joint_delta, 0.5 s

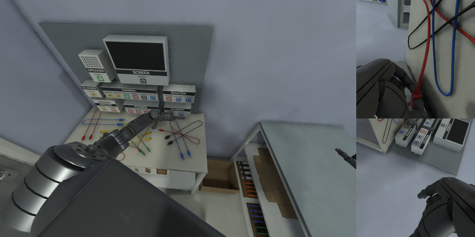R joints 1 42 27 118 84 -67 -102, 502 -359 1253, 90 -8 -42, 9 100 0, 61, tips 13 -11 103, 13 89 104, 5 37 63, -9 34 56, -18 33 50. L joints 22 36 -24 55 92 -28 -118, 598 385 909, 61 31 -73, -44 90 1, 2, tips 14 -28 91, 16 -48 93, 6 -38 53, -8 -36 47, -19 -36 43. Torso joints 931. Base. Head 30 50. Camera 121 40 1597, 56 32 -76, 50 -87 0

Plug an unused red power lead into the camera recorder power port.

R500500500500500500500499t500500500i501500500m500499500r500500500l500500500 L512490516469538468431498t502486492i503514491m500501499r500500500l501500500 B500500500
